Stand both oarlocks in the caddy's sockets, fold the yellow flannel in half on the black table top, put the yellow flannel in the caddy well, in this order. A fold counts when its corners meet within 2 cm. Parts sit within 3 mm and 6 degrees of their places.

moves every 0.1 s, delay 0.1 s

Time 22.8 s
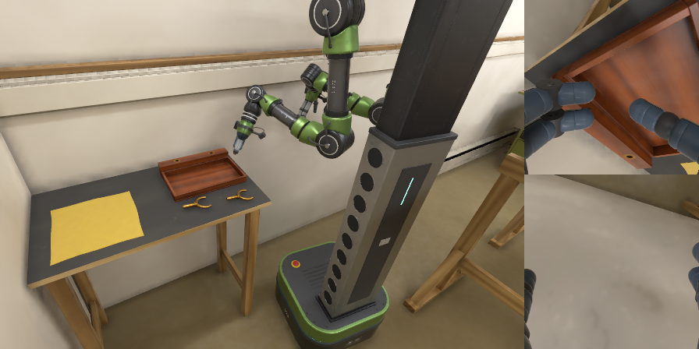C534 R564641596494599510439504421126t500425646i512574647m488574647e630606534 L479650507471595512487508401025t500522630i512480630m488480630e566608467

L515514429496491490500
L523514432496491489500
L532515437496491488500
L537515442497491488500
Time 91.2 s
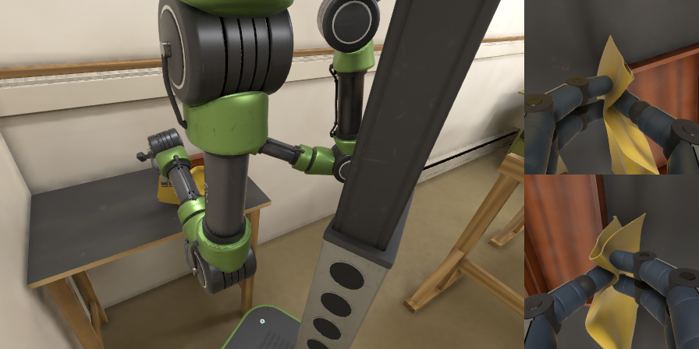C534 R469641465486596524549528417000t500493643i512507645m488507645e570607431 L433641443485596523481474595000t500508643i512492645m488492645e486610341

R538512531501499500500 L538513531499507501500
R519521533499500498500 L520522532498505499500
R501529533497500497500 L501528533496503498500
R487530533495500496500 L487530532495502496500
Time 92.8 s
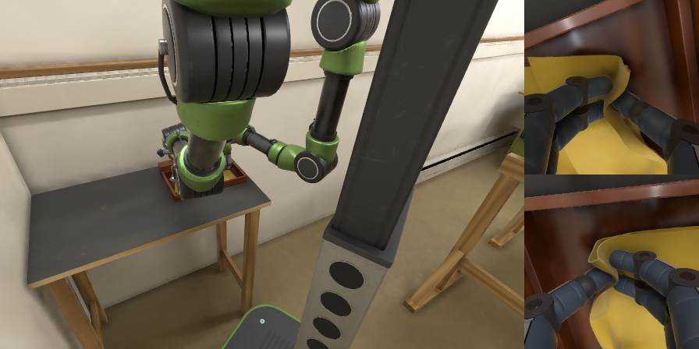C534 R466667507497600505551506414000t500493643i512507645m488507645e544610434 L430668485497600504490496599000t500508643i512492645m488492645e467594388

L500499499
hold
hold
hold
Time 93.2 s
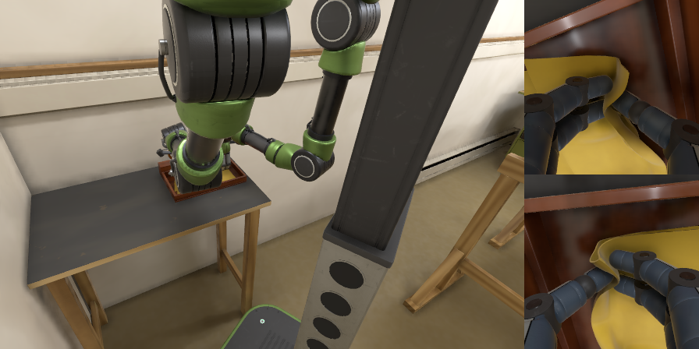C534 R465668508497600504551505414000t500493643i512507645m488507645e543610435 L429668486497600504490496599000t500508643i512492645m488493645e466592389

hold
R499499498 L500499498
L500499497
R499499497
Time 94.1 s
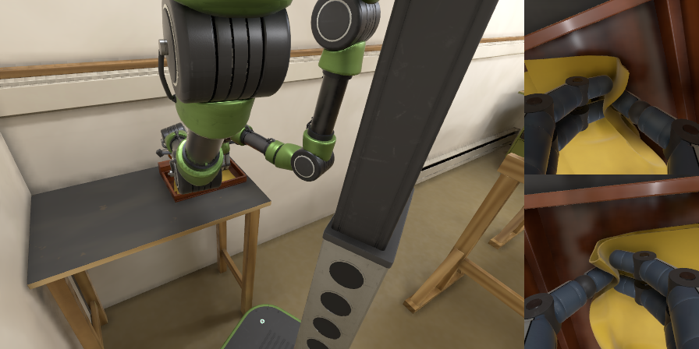C534 R465668508497600504551505414000t500493643i512507645m488507645e542610435 L429668486497600504490496599000t500508643i512492645m488493645e466593389

Rt500492501i500507501m500507501 Lt500507501i500493501m500493501
Rt500488502i500512502m500511502 Lt500511502i500489502m500489502
Rt500488502 Lt500510502
Rm500507501
Lm500497500
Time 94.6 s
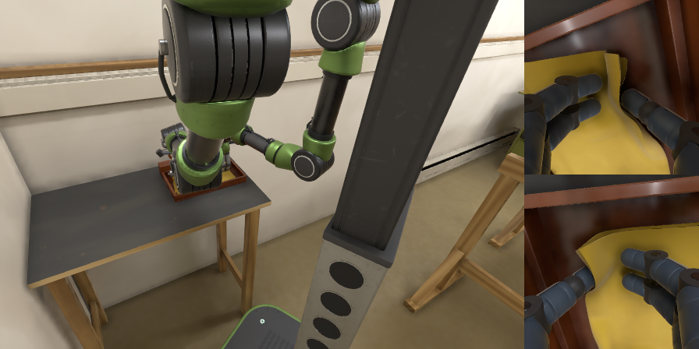C534 R465668508497600504551505414018t500482645i512517646m488517647e542610435 L429668486497600504490496599018t500518645i512483646m488483647e466593389

hold
R501498499 L500497499t500501500
R501489499 L500489499
R501477499 L500477498
R503463498501500501500 L500463496501500501500
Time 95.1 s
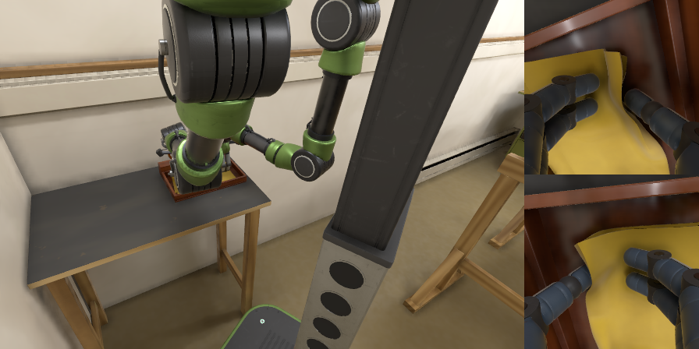C534 R465668508497600504551505414022t500480645i512518647m488519647e543610435 L429668486497600504490496599021t500520646i512481647m488481647e466593389

R505452496502500502500 L500452492502500502500
R509443495504500502500 L500444488504500502500
R511439494505500503500 L499440485505500503500
R511445494505500503500 L499446486505500503500
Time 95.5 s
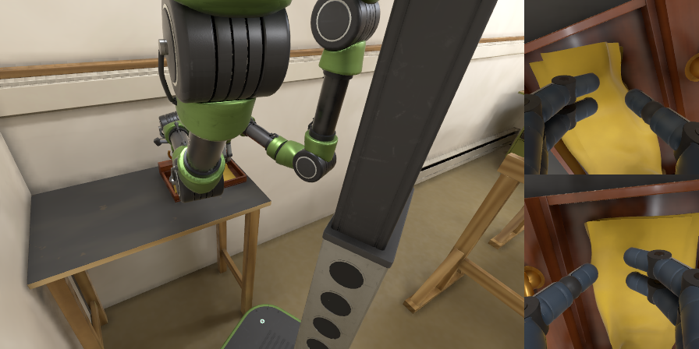C534 R466654507495600507551508415022t500480645i512519647m488519647e544610434 L429654485496600506490493599022t500520646i512481647m488481647e468596384

R509456494504500502500 L499456488
R506473497 L500473492502500501500
R503487498501500500500
hold
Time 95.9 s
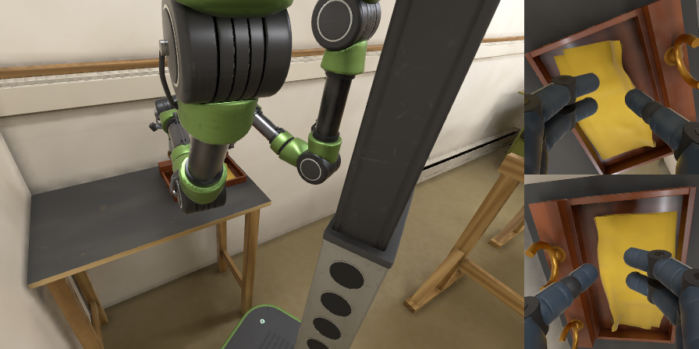C534 R469638505493599512551514415022t500480645i512519647m488519647e546610432 L428638481493599511490488599022t500520646i512481647m488481647e469599380

hold
hold
hold
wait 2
L500499499
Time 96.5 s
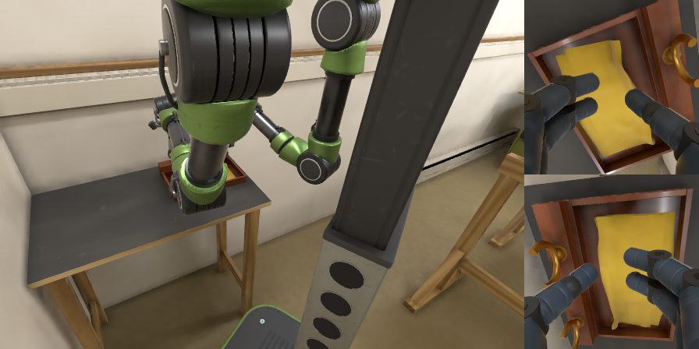C534 R469637505493599512551514415022t500480645i512519647m488519647e546610432 L428637481493599511490488599022t500520646i512481647m488481647e469599379

R501498499
hold
hold
hold
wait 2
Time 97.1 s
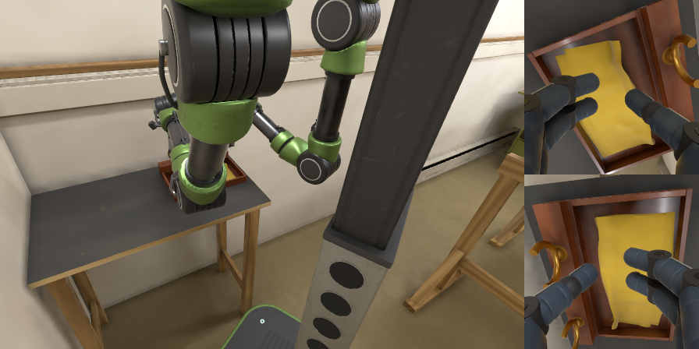C534 R469637505493599512551514415022t500480645i512519647m488519647e546610432 L428637481493599511490488599022t500520646i512481647m488481647e469599379

hold
hold
hold
hold
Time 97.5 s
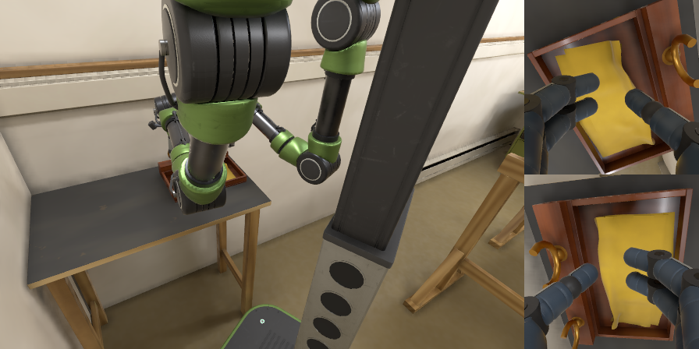C534 R469637505493599512551514415022t500480645i512519647m488519647e546610432 L428637481493599511490488599022t500520646i512481647m488481647e469599379

hold
hold
hold
hold
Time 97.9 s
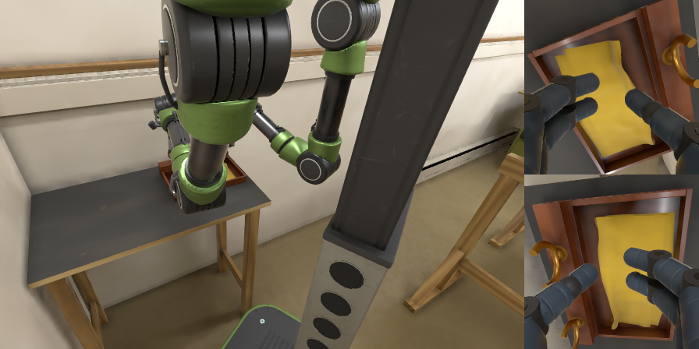C534 R469637505493599512551514415022t500480645i512519647m488519647e546610432 L428637481493599511490488599022t500520646i512481647m488481647e469599379

done
